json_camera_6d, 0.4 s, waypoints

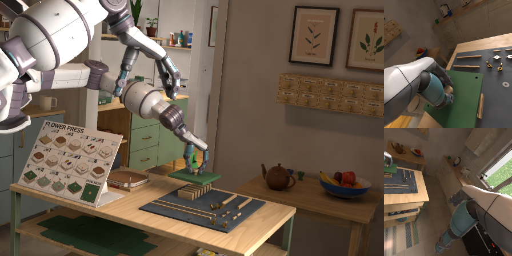R -124 -97 1309, -7 98 18, 94 1 34, 119, tips 21 -14 152, 30 130 154, 6 130 155. L 16 176 2152, -7 98 18, -96 -2 -27, 19, tips 21 -35 153, 34 -74 155, 8 -75 154. Base. Camera 687, 8 -98 -18
{"right": {"position": [-0.124, -0.097, 1.309], "rotation": [-0.329, -0.194, 0.924, 0.941, 0.007, 0.337], "gripper": 0.119, "thumb": [0.021, -0.014, 0.152], "index": [0.030, 0.130, 0.154], "middle": [0.006, 0.130, 0.155]}, "left": {"position": [0.016, 0.176, 2.152], "rotation": [0.261, 0.195, -0.946, -0.963, -0.018, -0.269], "gripper": 0.019, "thumb": [0.021, -0.035, 0.153], "index": [0.034, -0.074, 0.155], "middle": [0.008, -0.075, 0.154]}, "base": [0.000, 0.000, 0.000]}

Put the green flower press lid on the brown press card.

{"right": {"position": [-0.124, -0.098, 1.309], "rotation": [-0.329, -0.191, 0.925, 0.942, 0.007, 0.337], "gripper": 0.119, "thumb": [0.021, -0.014, 0.152], "index": [0.030, 0.130, 0.154], "middle": [0.006, 0.130, 0.155]}, "left": {"position": [-0.135, 0.132, 2.205], "rotation": [0.252, 0.195, -0.948, -0.965, -0.028, -0.262], "gripper": 0.004, "thumb": [0.024, -0.063, 0.144], "index": [0.031, -0.058, 0.149], "middle": [0.008, -0.063, 0.149]}, "base": [0.000, 0.000, 0.000]}
